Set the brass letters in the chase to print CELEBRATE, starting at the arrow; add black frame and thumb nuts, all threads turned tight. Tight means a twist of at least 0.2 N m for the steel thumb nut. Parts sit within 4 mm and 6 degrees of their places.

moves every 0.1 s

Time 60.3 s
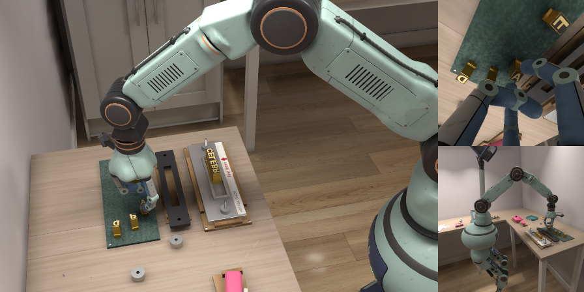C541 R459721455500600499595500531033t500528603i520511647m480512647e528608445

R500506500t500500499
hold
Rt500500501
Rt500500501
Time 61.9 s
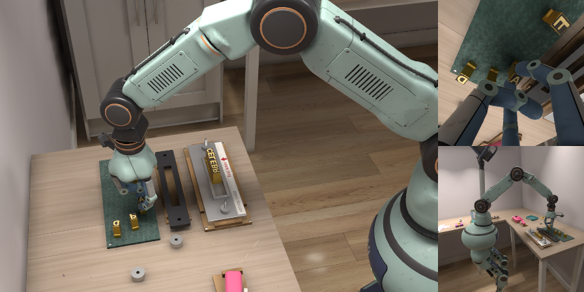C541 R459721455500600499595500531024t500528602i514507646m485507646e528608445

R504469501500497500500
R509468503500491500500
R521479507500479500500
R534492511500466500500
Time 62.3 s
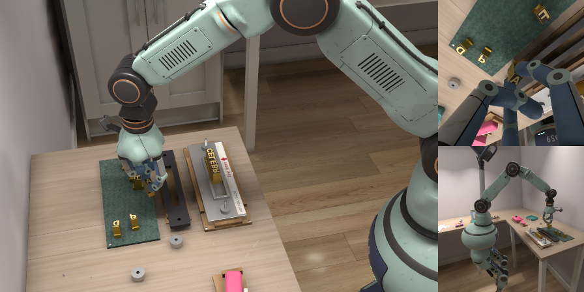C541 R464709457500600500589501547024t500528602i514507646m485507646e535599445

R544498515500456500500
R550499516500450500500
R552500517500449500500
R551500517500449500500
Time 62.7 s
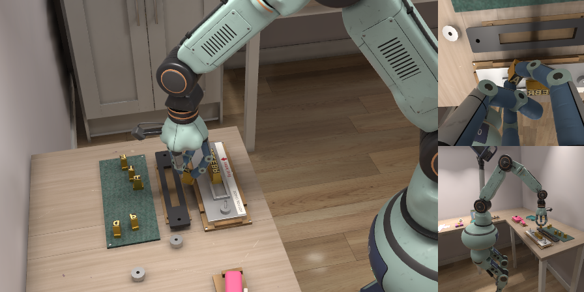C541 R488709465499600499527501596024t500528602i514507646m485507646e547589447

R545499515500454499500
R536500511501463499500
R524506507501475499500
R511511504500488499500
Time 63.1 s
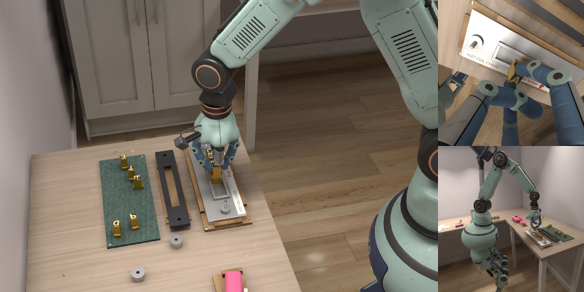C541 R501711469500600500480500598024t500528602i514507646m485507646e555583447

R504515502500495499500
R501515500
R500510499
hold
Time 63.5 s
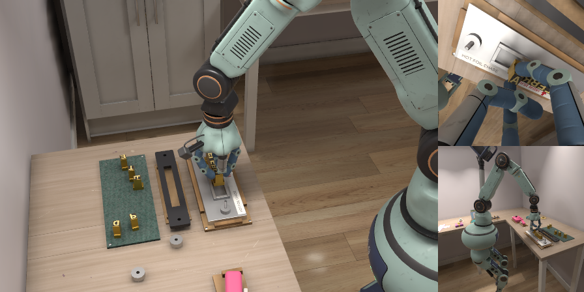C541 R502716469501600500477500597024t500528602i514507646m485507646e552586449

hold
hold
hold
R499500502
R498501504
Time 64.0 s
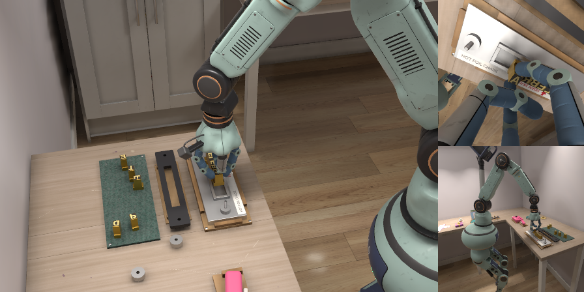C541 R502716469501600500477500597024t500528602i514507646m485507646e551586449

R499503503
R500505501
R500506501
R500506501
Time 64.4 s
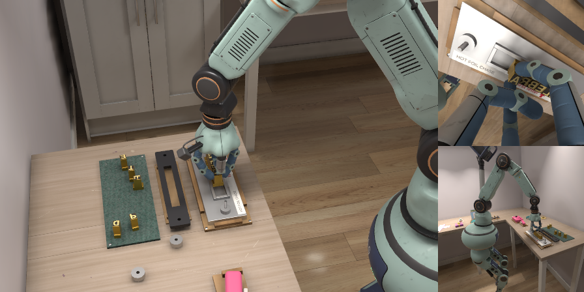C541 R501717470501600500477500597024t500528602i514507646m485507646e550587450

R500504501
hold
hold
R500500500t500500501i503502500m497502500
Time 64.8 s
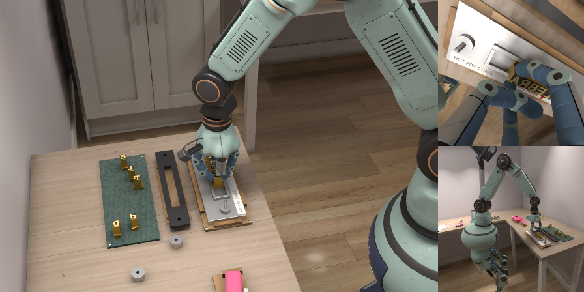C541 R501719471501600500477500597024t500528602i514507646m485507646e549588450

hold
hold
Ri503502499m497502499
Rt500500499i504503500m497502500
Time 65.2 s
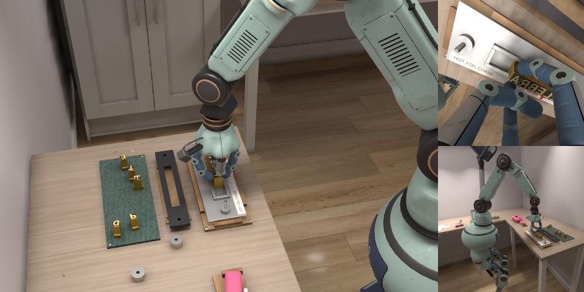C541 R501719471501600500477500597029t500528603i517508646m482509646e549588450

Ri503503501
Rm499502501
hold
Rt500500501
hold
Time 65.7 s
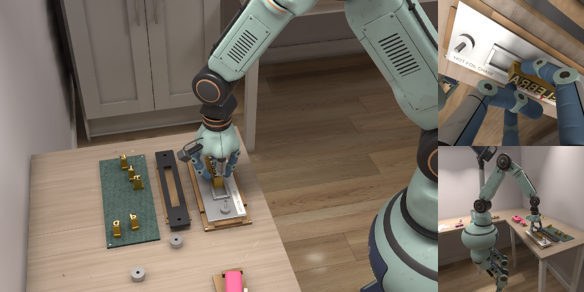C541 R501719471501600500477500597034t500528602i520511647m480511646e549588450

hold
R499490500
R497482501500498500500
R490484503500491500500t500500499
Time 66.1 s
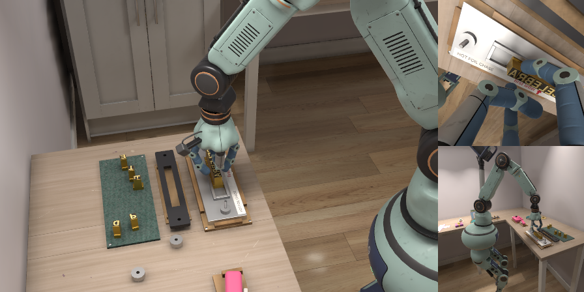C541 R501715471501600500476500597034t500528603i520511647m480511646e551586449

R478491506500481500500
R462497510500468500500
R449500513499457501500
R441501514499451501500t500500501
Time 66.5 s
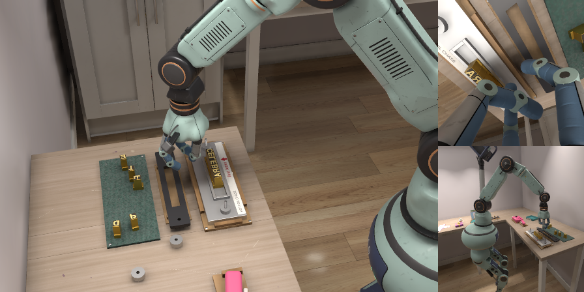C541 R482712476500600500428500570034t500528602i520511647m480511646e545592452

R441501515500450501500
R443501515500451501500
R448501514499455501500t500500499
R462501510500467501500t500500499
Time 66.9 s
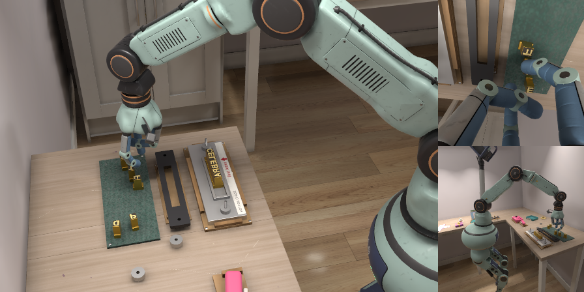C541 R458713482501600499400501507034t500529602i520511647m480511646e531608456

R477501506500480501500
R490500502500491501500
R497500501t500500501
hold
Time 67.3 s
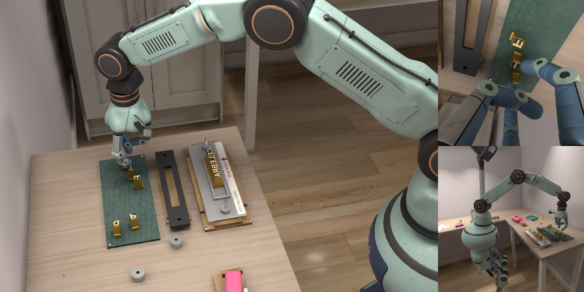C541 R454713483501600499400501495034t500528602i520511647m480511646e528613457

hold
Rt500500499
Rt500500499
Rt500499500
R500505500500504500500t500500501
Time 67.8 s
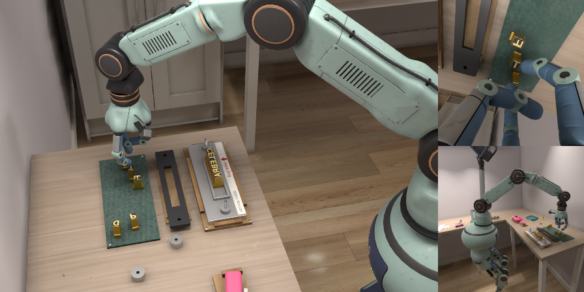C541 R454713483500600500400500496034t500528602i520511647m480511646e528613457

R501512499500507501500
R501518499501505501500
R501519499
R500516500t500500499
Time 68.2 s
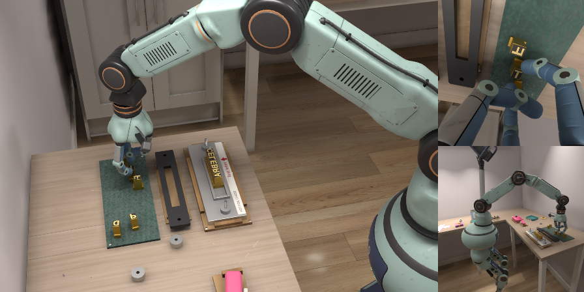C541 R454721482500600500400500502034t500529603i520511647m480511646e526615458

R500512500
R500506500
hold
Rt500500501
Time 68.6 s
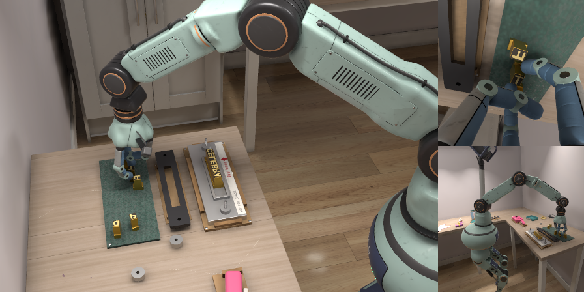C541 R454723482500600500400500502034t500529602i520511647m480511646e525617458

hold
Ri497498501m503498501
Rt500500499i495498499m504498499
Ri495497499m505497499
Rt500499500i494497498m506497498
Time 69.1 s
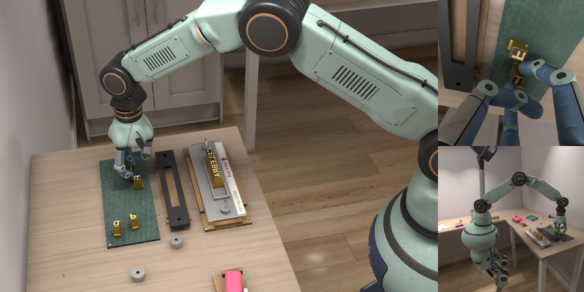C541 R454723482499600500400499502029t500529602i517510646m483509646e525617458

Rt500500501i495497499
Ri495497499m505498499
Ri494497498m506498498
Ri495498498
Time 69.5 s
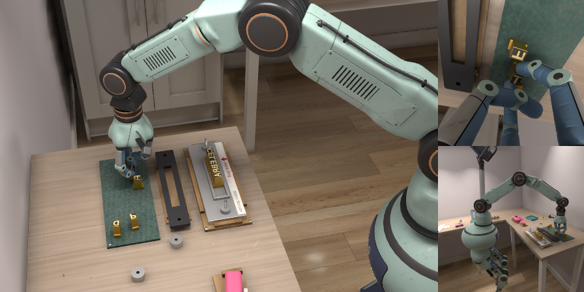C541 R454723482499600500400499502025t500529603i515507646m485508646e525617458

Rt500500499i495499498
hold
Ri495500498
hold
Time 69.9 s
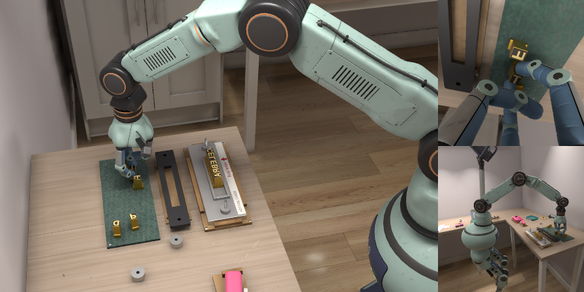C541 R454723482499600500400499502025t500529602i515507646m485507646e525617458

hold
R500489500
R501477500500501500500
R504469499500504500500
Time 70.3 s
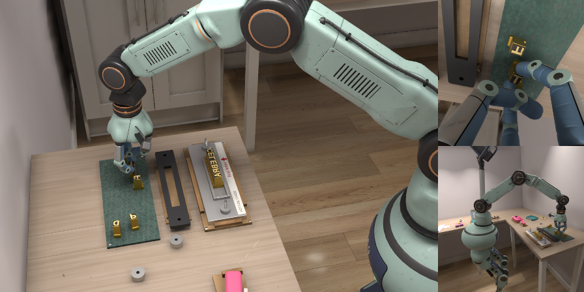C541 R454718482499600500400499502025t500529602i515508646m485507646e527614457

R509468497499508499500
R523478492499519499500
R537492487500531500500
R550498482500542500500
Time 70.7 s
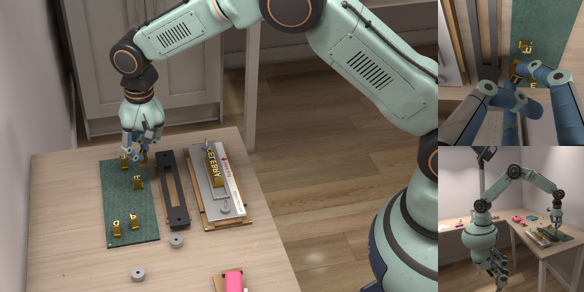C541 R464709479499600500405499530025t500529602i515508646m485507646e535602454

R557499479500549499500
R560499479500551499500
R558499480500549499500
R550500482499542499500
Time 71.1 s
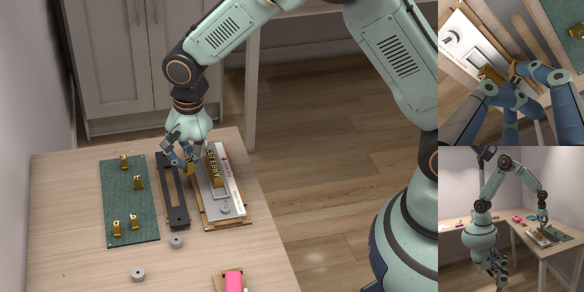C541 R490709470499600501451499587025t500529602i515508646m485507646e550587449

R541501485499535499500
R526506491500522499500
R512511496500511499500
R503515499
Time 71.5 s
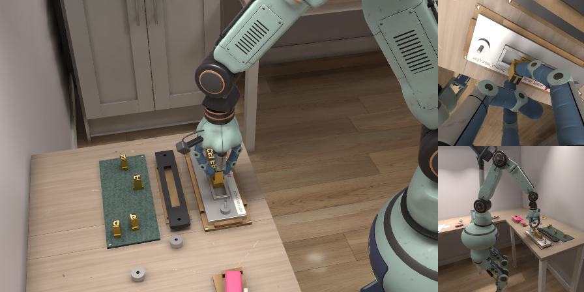C541 R502711466499600500485500599025t500528602i515508646m485507646e555583446

R501515500
R500509500
R500503500
hold
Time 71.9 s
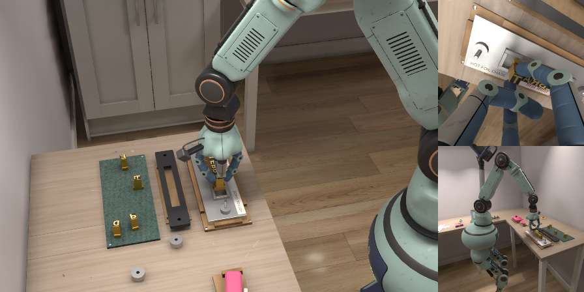C541 R502716466500600500486500599025t500529602i515508646m485507646e552585447

hold
hold
R500500502
R500501503501499500500
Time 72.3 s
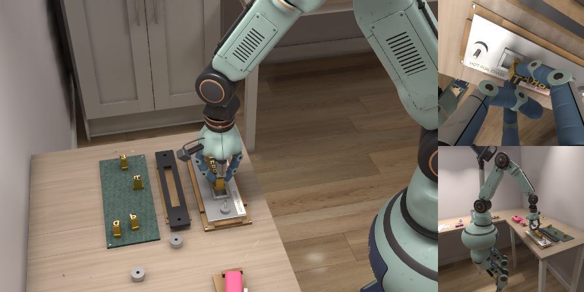C541 R502716466500600500485500599025t500529602i515508646m485507646e552585448

R500503502
R500505500
R499506501
R499505502
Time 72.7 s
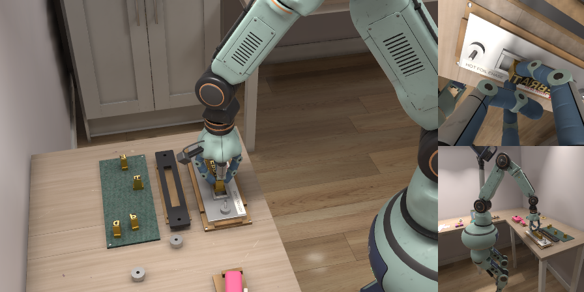C541 R502718467500600501485499599025t500529602i515508646m485507646e551586448

R500503502
hold
R500501500
hold
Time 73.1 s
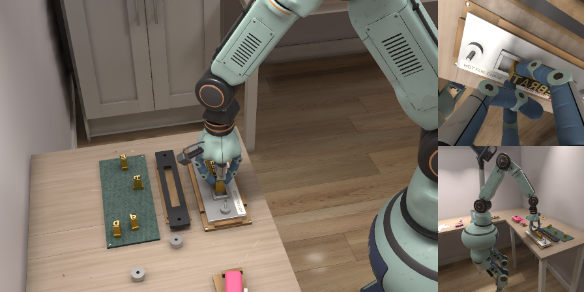C541 R502719467500600501485499599025t500529602i515508646m485507646e550587448

hold
hold
Ri503502500m497502500
hold
hold
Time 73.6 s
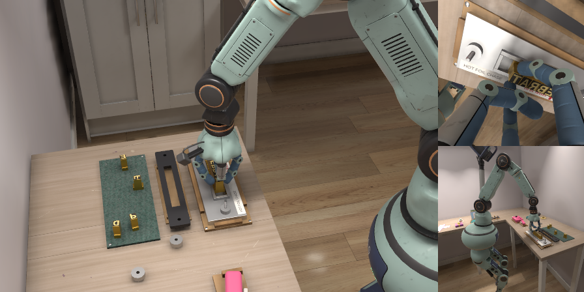C541 R502719467500600501485499599029t500528602i517509646m483508646e550587448

Ri503502499m497502499
Ri503502500m497503500
hold
Rm499502501
hold
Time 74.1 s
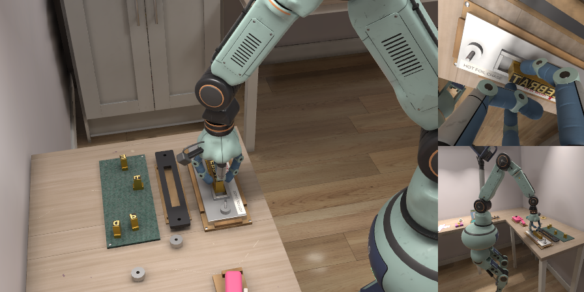C541 R502719467500600501485499599033t500529602i520511646m480511646e550587448

hold
R500491500
R498482501500502501500
R491484504500507500500
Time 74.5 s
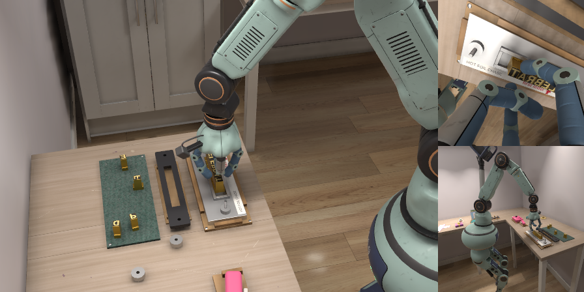C541 R501714468499600501487499599033t500529602i520511646m480511646e553585448

R481491508500514500500
R464497515500525500500
R451499520499534500500
R445501523499539499500
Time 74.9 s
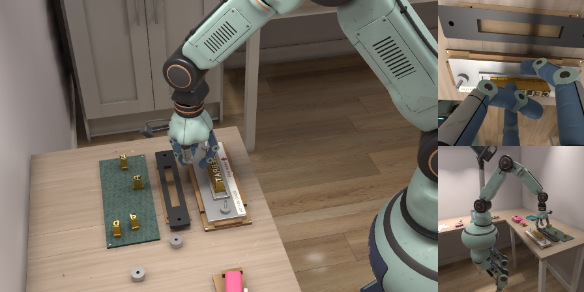C541 R484712474500600500529500596033t500529602i520511646m480511646e546590451

R442501525500542500500
R440501525500543500500
R441500524500542500500
R443501524500540501500
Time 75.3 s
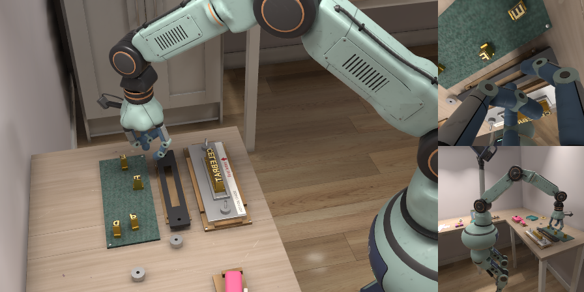C541 R458712485501600500580499559033t500529602i520511646m480511646e531608458

R449501522500536501500
R463501515500526501500
R478501509501515501500
R490500504501508501500
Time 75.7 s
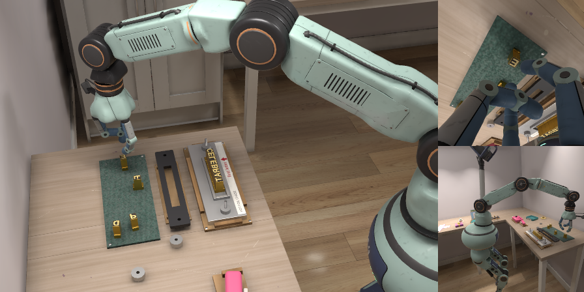C541 R445713491501600499595499530033t500528602i520511646m480511646e522626462

R497500501
hold
hold
R498506499500498501500
R497512499500497501500
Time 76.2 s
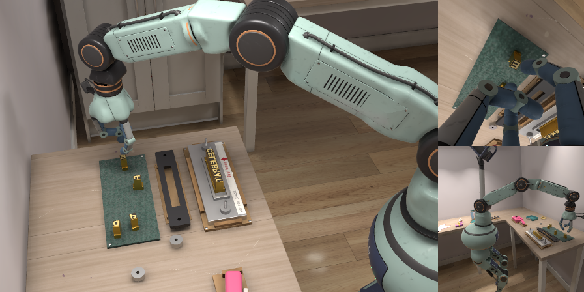C541 R444714491500600500596500529033t500529602i520511646m480511646e522627462

R498517500
R500519500
R500517500
R500512500
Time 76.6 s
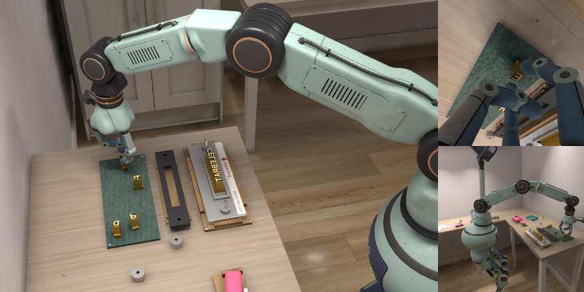C541 R443720491500600500595500530033t500529602i520511646m480511646e521631463

hold
hold
R500500500
hold
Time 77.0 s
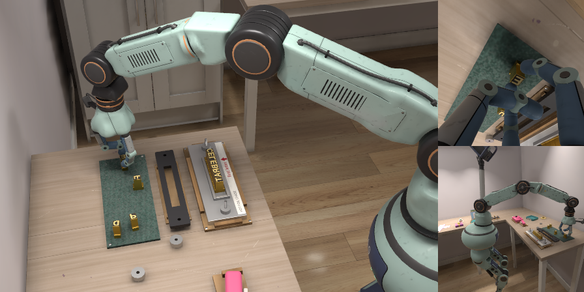C541 R443723491500600500595501530033t500529602i520511646m480511646e520631463

Ri497499501m503498501
Ri496498500m504498500
Ri496498500m505498500
Ri495497498m506497498
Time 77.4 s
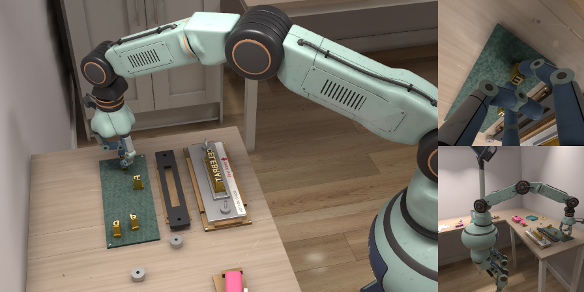C541 R443723491500600500595501530029t500529602i517510647m483510647e520631463

Ri495497498m506497498
Ri495497498m506496497
Ri494498499m507496497
Rm507497497
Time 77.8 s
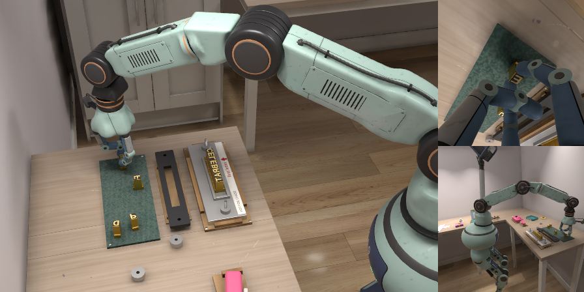C541 R443723491500600500595501530025t500528602i515507646m486507646e520631463

Rm506499497
Rm506500498
Ri495499498
hold
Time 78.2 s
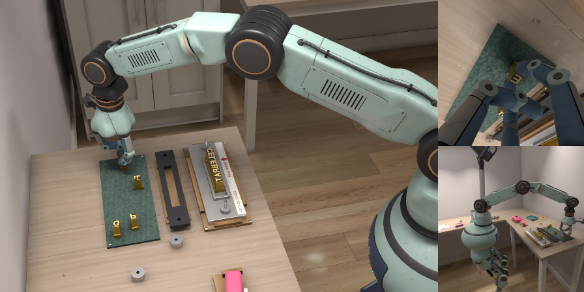C541 R443723491499600500595501530024t500529602i515507647m486506646e520631463

hold
R500489500
R500478499500499500500
R503470498500497500500
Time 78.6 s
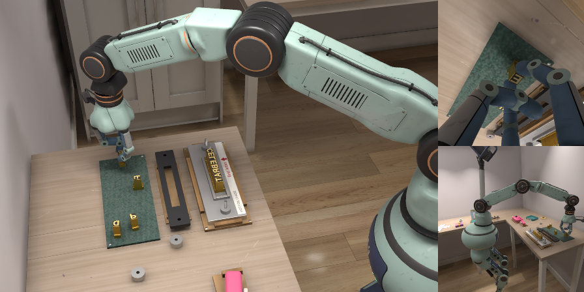C541 R443720491499600500595501530024t500528602i515507647m486506646e521629463

R509468496500493500500
R523478490500484500500
R536491482500475500500
R549497476500466500500
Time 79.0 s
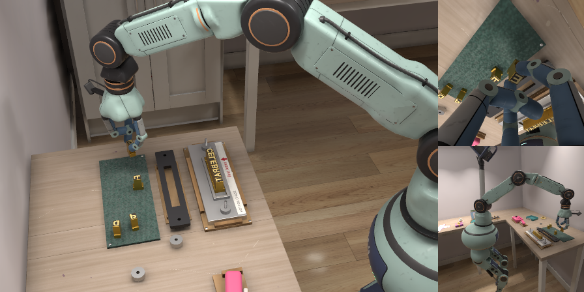C541 R453709487499600500585501552024t500529602i515507647m486506646e528613459

R557499472500459499500
R560500471500457499500
R560500471500457499500
R559499472500458499500
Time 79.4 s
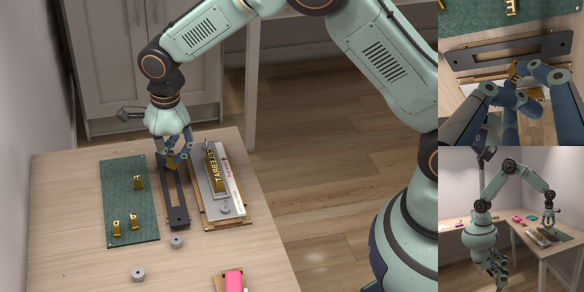C541 R475709476499600500545500589024t500529602i515507647m486507646e543593451

R558499472500459499500
R550500476499465499500
R539501481499472499500
R524506489500482499500
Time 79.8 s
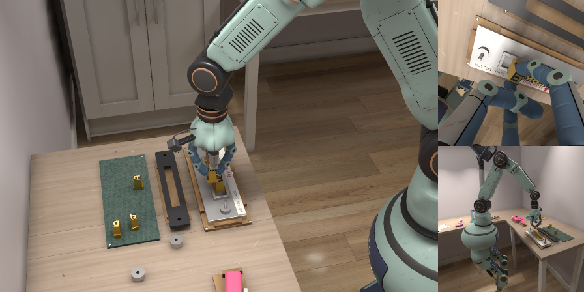C541 R500709464499600500485500599024t500529602i515507647m486507646e556582445

R511512495500491499500
R503515498
R501515500
R500510500
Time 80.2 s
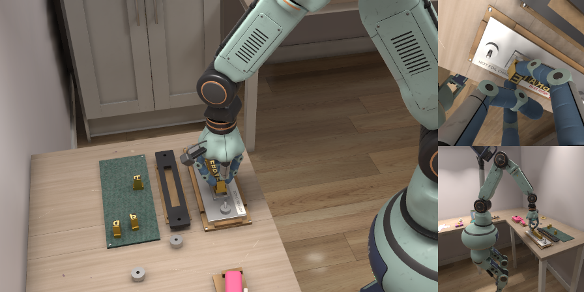C541 R503715462500600500477500597024t500529602i515507647m486507646e553584446

hold
hold
hold
hold
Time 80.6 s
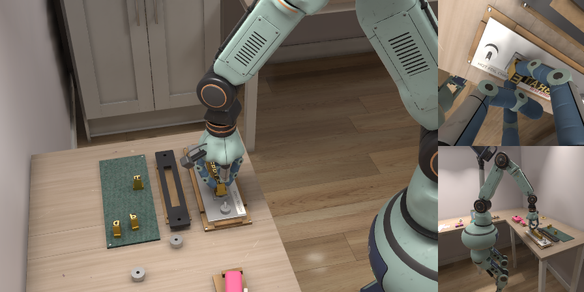C541 R503716462500600500477500597024t500528602i515507647m486507646e553584446

hold
R501500502500498503500
R502501504500497505500
R501503504500498504500
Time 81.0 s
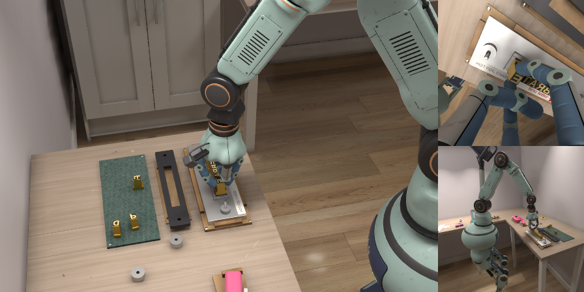C541 R503716463497600500475500597024t500529602i515507647m486507646e554584446

R501505502
R500506500
R500506500
R500504500
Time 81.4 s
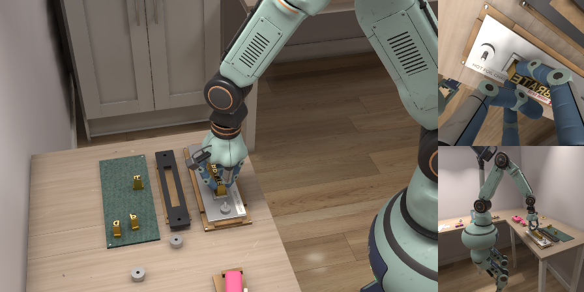C541 R503719464495600499474499596024t500528602i515507647m486507646e553585447

hold
hold
hold
Ri503502500m497502500
hold
